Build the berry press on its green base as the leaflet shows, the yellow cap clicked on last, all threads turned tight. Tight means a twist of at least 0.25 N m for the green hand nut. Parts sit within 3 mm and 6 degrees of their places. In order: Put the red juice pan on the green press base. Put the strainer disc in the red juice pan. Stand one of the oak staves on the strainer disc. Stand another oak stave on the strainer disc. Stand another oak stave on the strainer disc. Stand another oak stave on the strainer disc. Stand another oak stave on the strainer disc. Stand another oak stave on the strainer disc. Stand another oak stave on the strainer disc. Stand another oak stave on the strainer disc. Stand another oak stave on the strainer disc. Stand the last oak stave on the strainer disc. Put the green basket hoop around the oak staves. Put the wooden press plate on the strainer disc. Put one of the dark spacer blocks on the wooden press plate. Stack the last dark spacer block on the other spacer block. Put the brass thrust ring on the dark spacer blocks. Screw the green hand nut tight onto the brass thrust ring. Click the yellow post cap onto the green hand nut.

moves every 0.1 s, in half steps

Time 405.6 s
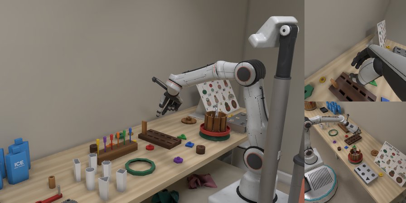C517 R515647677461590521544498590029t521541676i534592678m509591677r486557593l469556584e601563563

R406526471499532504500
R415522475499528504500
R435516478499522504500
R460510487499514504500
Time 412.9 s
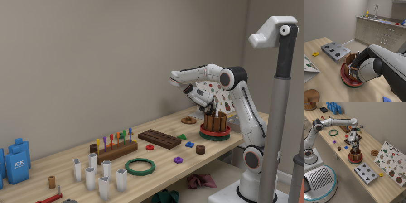C517 R586648691523588541592494462003t521554676i533579677m508578677r485560580l469560572e593574587

R508498503
R504502501
R502506498
R502508498
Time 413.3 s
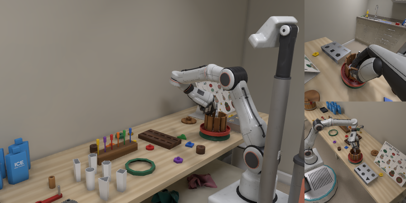C517 R587648691522588541592494462003t521554676i533579677m508578677r485560580l469560572e593574587

R500508498
R500508498
R500510498
R502510500
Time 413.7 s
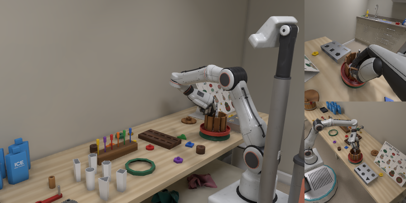C517 R587651691523588541592494462003t521554676i533579677m508578677r485560580l469560572e593574587

R502510500t501520493r500501499
R500508498
R500504498
hold
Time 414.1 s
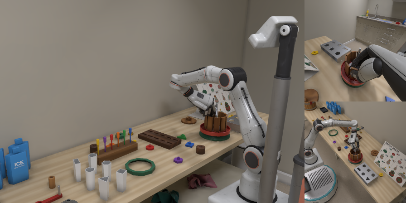C517 R586653691523588541592494462003t521554676i533579677m508578677r486561579l469560572e593574588

hold
Rt500511496i499495498m500494497
Rt500501500i500499500m500499500
R502496498t500499500i500501500m500501500
R502494498t500499500i500502500m500502500
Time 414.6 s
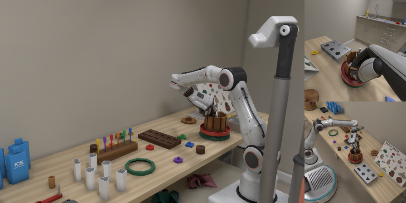C517 R587652691522588541592494462007t521552676i533580678m509580678r486561579l469560572e593574588

R500494498t500499500i500502500m500502500
R498496500t500498500i500503500m500503500
R498496500t500492500i500508500m500508500r500498503l500499502
R498496500t500491500i500509500m500510500r500497509l501497508
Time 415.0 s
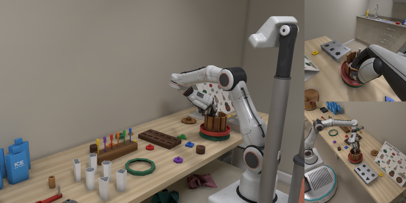C517 R586652691523588541592494462018t521547676i533586678m509586678r486559581l469559573e593574588

R498496500r500499507l501498505
R498494500t500496500r500499504l502497505
R500480500r500500503l501498504
R500460500l501498504
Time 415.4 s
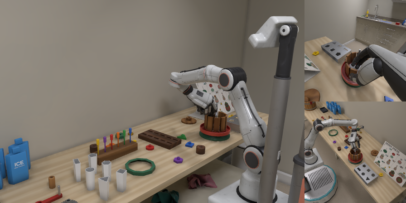C517 R586649692523588541592494462028t521542676i533591678m509592678r486558589l470555581e593575588

R500436498r500500503
R502420498r500500503l500500502
R503416496r500500503
R502422498r500500503l500501502
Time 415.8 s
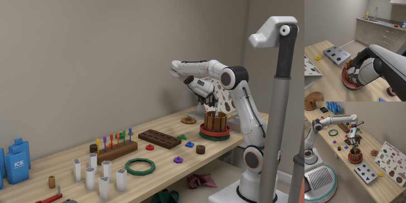C517 R586632691522588541592495462029t521541676i533591678m509592678r486558592l470555583e594573586

R500438498r500499502
R500458498
R502480498
R502492500
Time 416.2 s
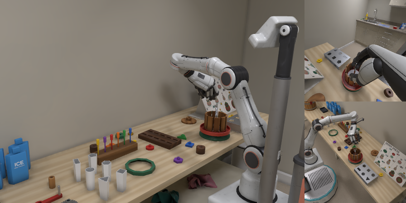C517 R586625691522588541592495462029t521541676i533591678m509592678r486557594l470555584e594573586

hold
hold
hold
hold
hold
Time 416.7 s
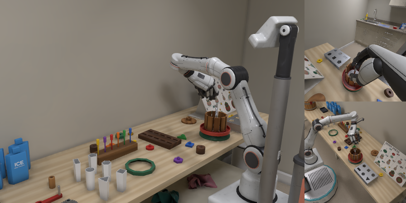C517 R586625692523588541592494462029t521541676i533591678m509592678r486557594l470555584e594573586

Ri500501500
Rt500494502i501509503m500503501r500500501
Rt500477503i500527504m500518503r500498519l501497507
Rt500461502i498539502m499538503r497515555l501501537
Rt501457498i496545496m498544500r494561574l496534565
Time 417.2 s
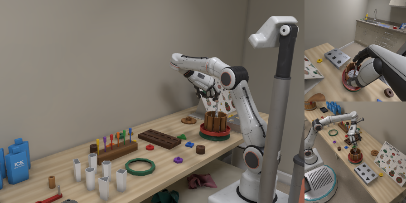C517 R586625692523588541592494462091t521511680i532626682m508620681r485561636l471552611e594573586

Rt501470497m497530499r494593553l489583554
Rt500481496m498521497r499574520l490586520
Rt500491498r503528500l495554494
Ri500501500r502509498l500516494
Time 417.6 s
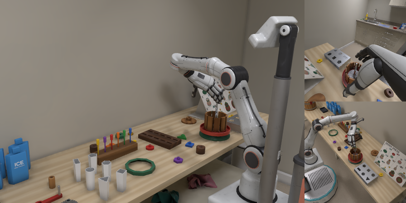C517 R586624692523588541592494462136t521485675i530648677m506648678r482644673l460644648e594573586

Rl500505498
Rl500503498
R499500496500498500500t500502501i500498501m500498500r500497500l500499501
R487504481500494500500t500508502i500493501m500492500r500490500l500495503
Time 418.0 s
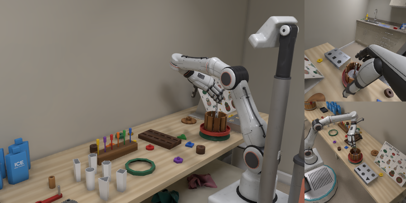C517 R585625691522588542593494463136t521485676i530646678m506648678r482647673l461644648e594573585

R474510465498488500500t500512502i500488501m500489500r500487500
R455516443496480499500t500512501i500490500m500489500r500495500
R444520429496474499500t500504501i500501500m500501500r500499500
R437522422496472499500t500495500i500501500m500499500r500497500l500498501
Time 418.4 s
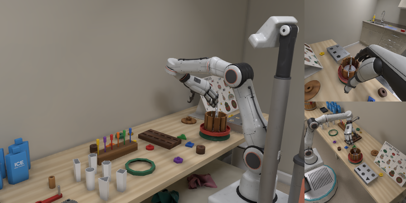C517 R576628681517589543597493476118t521497677i530636678m506637678r482638673l461638651e596568576

R436526417494470499500t500499500i500498500m500497500
R435526419492470501500t500503499i500497500m500496500
R435524419492470501500t500502500i500502500m499500500
R435524419492470501500t500505501i500496500m500497500
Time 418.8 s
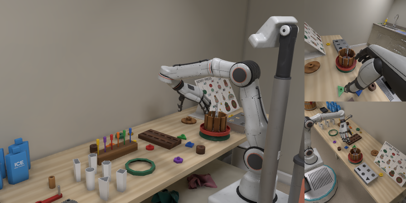C517 R561634663508590542600491499117t522497677i530636679m506636678r482635672l461636652e599563564

R435524421492470501500t500499499i500499499m500499499
R435526421492470501500i500498500m500499500
R435526421492470501500t500498499i500501500
R435524421494470501500t500501500i500498500m500499500
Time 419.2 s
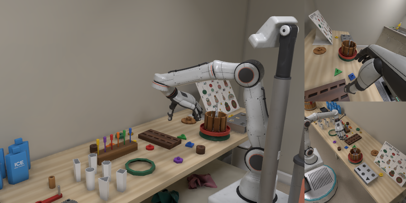C517 R546640646500592539597491521116t522497677i530634678m505635678r482635672l461636652e601562557

R435524421494470501500t500510501i500494500m500496500
R433526421492470501500t500501500i500501500m500499500
R433526423492470501500m500501500
R433524423492470501500
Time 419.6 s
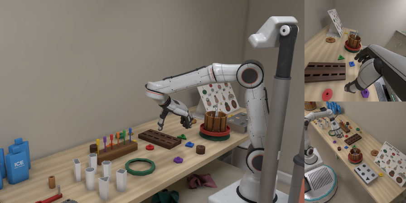C517 R531646628493594534590491543112t522500677i530633678m506633678r482635672l461636652e601561552

R435524423492470501500
R433526421492468501500
R434524425492468501500
R434524425492470501500
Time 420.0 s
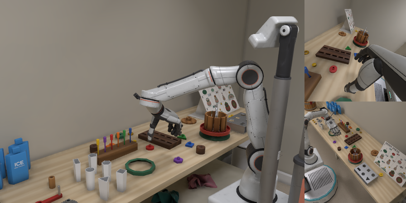C517 R515653609486596526576493564114t522499677i530634678m505634678r482635672l461636652e598561549

R432524425491470503500
R430526424491468503500
R432524425494468501500
R433524423494468501500
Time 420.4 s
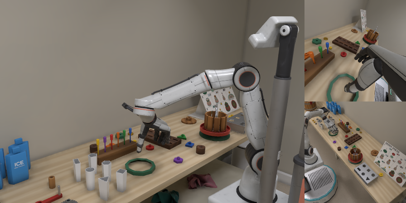C517 R499659591482597519559495580114t522499677i530634678m505634678r482635672l461636652e593563547

R434526425492470501500
R440540436492474501500
R452556451494478501500
R474554475
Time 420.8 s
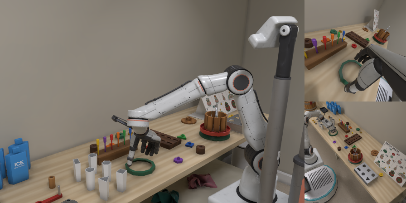C517 R488669578480597512544498590114t522499677i530634678m505634678r482635672l461636652e586565544

R492542490497496504500
R500524500
hold
hold
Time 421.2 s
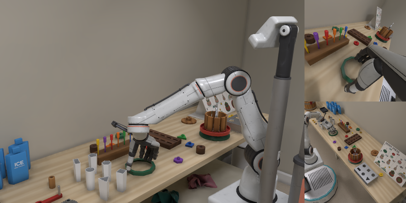C517 R487673577479597511544500590114t522499677i530634678m505634678r482635672l461636652e584566543

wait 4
R502498502
hold
hold
hold
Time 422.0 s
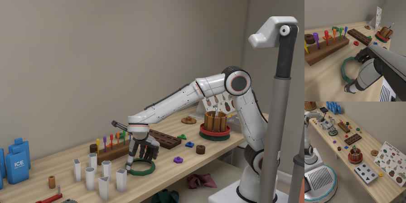C517 R487673578479597511544500590114t522499677i530634678m505634678r482635672l461636652e584566543

Ri500505499m500510499r500510498l500505498
Ri501510498m501510499r499510498l499503499
Ri502510498m501510499r499510498l499503499
Ri502510498m500510499r499510498l498503499
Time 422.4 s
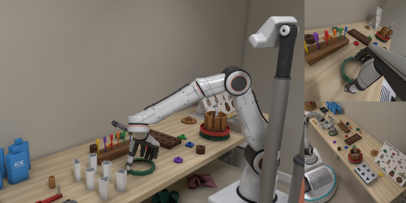C517 R487673578479597511544500590125t522499677i531644676m506645677r482646670l460639650e584566543

Ri501510497m500510498r499510498l499503498
Ri500510497m500510498r499510497
Ri500510497m500510498r499510497l499505497
Ri501510496m500510497r499510497l498508496
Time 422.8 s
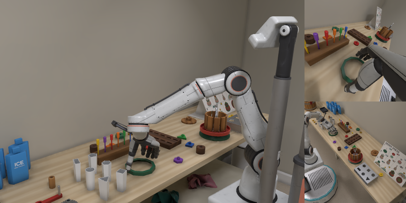C517 R487673578479597511544500590136t522499677i532658673m506659674r480660667l459644647e584566543

Ri501510496m500509498r499509497l498508496
Ri501509496m500507499r499507497l498507496
Ri501509495r500506498l499503498
Ri500507496m500504500r500504499l499503498
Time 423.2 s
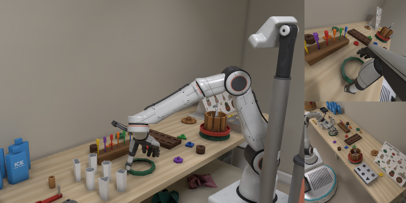C517 R487673578479597511544500590136t522498677i533670667m506668673r480670663l457651643e584566543

Ri500507496m500504500r500503499l499503498
Ri501509495m500504500r500503499l499503498
Ri501506496m500504499r500503499l499503498
Rm500504499l499503498
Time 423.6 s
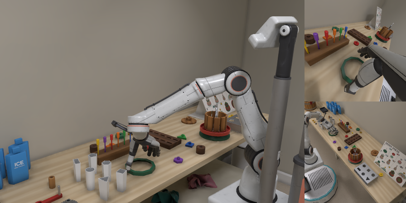C517 R487673578479597511544500590136t522498677i534678662m506673672r480673662l455655641e584566543

Ri500504497m500504499r500503499l499503498
Ri500504497m500503499l499503498
Rm500503499r500503499l499503498
R502502502i500504498m500503500r500503499l499503498
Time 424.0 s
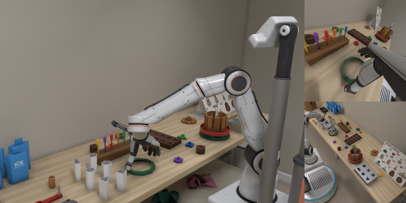C517 R487673578479597511544500590136t522498677i534679662m506678671r479677661l454659638e584566543

R502512502500498500500l499503498
R502524502498498500500i500504498m500503500r499503499l499503498
R502530502i500502499
R502526502l499503498
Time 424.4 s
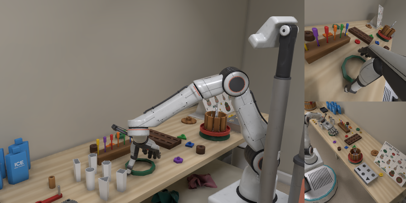C517 R487678578479597510543500590136t522498677i534680661m506681671r479680660l453661636e582567544

R502514500i501504498
Ri501504498
Ri500504497l501500500
Ri500501500l501499501
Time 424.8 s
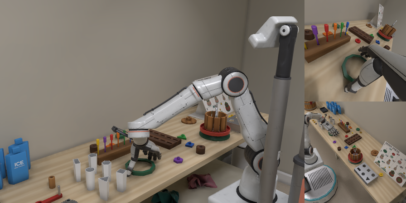C517 R487680578479597510543500590136t522498677i534685657m506681671r479680660l453663634e581567543

Rt504490499i500498501m500492503r502491505
Rt508490499m499490505
Rt506494499m499490504r501491505
Rt498500500r501490505
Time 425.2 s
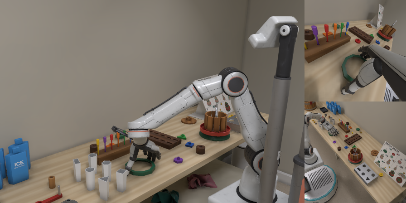C517 R487680578479597510543500590136t528489676i534682658m505673675r480671665l453662635e581567543

Rt498520505i500500501m500501499r501490504
Rr501490504
Rt497521504m500490504r500490504
Rt497525502m500488504r500490503
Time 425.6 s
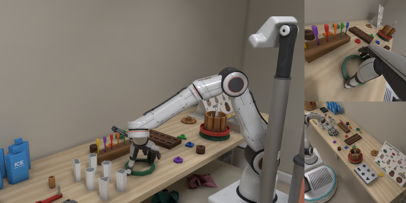C517 R487680578479597510543500590136t525509681i534682659m506670676r481660670l453662635e581567543

Rt496526501r500490503
Rt496525500i500501499m500493502r501490503
Rt496523500r502489504
Rm500492503
